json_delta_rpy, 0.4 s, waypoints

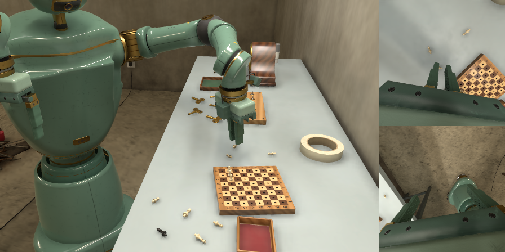R 486 -227 967, 0 0 -100, -77 -64 0, 110. L 664 260 859, 2 12 -99, 99 -14 0, 15. Camera 1190 -291 1283, -71 53 -46, 60 80 -1

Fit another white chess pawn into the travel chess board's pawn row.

{"right": {"position": {"x": -0.1, "y": 0.2, "z": 0.1}}, "left": {"position": {"x": -38.6, "y": 36.3, "z": -23.1}, "rotation": {"roll": -6.3, "pitch": 1.3, "yaw": 29.1}}}
